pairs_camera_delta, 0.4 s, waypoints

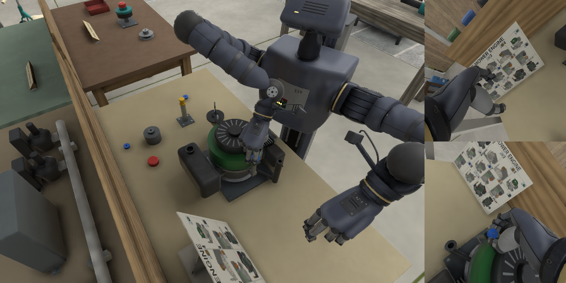R 143 51 843, 4 65 76, -52 67 -53, 19, tips 15 30 124, 24 64 125, 6 63 125, -10 43 56, -22 42 50. L 251 189 568, 4 65 76, 91 -35 24, 58, tips 15 -10 125, 24 -83 126, 6 -83 125, -10 -40 66, -22 -39 60. Base. Camera 1639, -4 -65 -76

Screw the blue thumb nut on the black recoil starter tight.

R: position x=+1 y=+1 z=-1 rotation rx=+2.4 ry=+30.3 rz=+35.8 grip=-15 thumb thumb_x=+2 thumb_y=+15 thumb_z=-5 index index_x=-1 index_y=-8 index_z=-2 middle middle_x=+0 middle_y=-7 middle_z=-3 ring ring_x=+0 ring_y=-1 ring_z=+0 little little_x=+0 little_y=+0 little_z=+0 | L: position x=+0 y=+0 z=+0 thumb thumb_x=+0 thumb_y=+0 thumb_z=+0 index index_x=+0 index_y=+0 index_z=+0 middle middle_x=+0 middle_y=-1 middle_z=+0 ring ring_x=+0 ring_y=+0 ring_z=+0 little little_x=+0 little_y=+0 little_z=+0 | base forward=+0 left=+0 turn_left=+0.0
